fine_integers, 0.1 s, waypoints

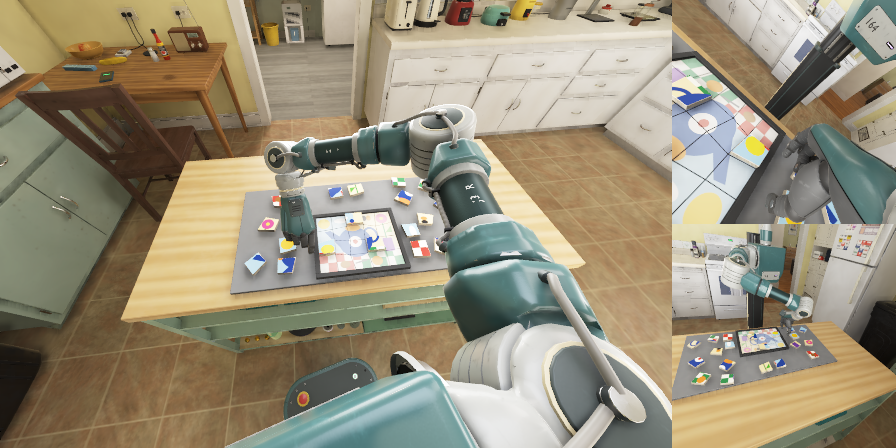R 451 -62 58, -2 1 -100, -100 9 2, 34, tips 14 13 124, 15 81 125, 6 44 73, -10 40 63, -21 39 57. Base. Camera 123 -28 576, 55 -19 -81, -33 -94 0
45130,-6218,5805,21182,-23127,-304,3445,1446,1287,12426,1514,8110,12548,641,4354,7283,-995,4047,6337,-2126,3892,5742,0,0,0

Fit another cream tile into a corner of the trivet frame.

47432,-1198,4805,20991,-23288,-314,3493,1457,1248,12425,1517,8137,12549,641,4365,7355,-993,4041,6602,-2061,3895,5880,44,-3,-6
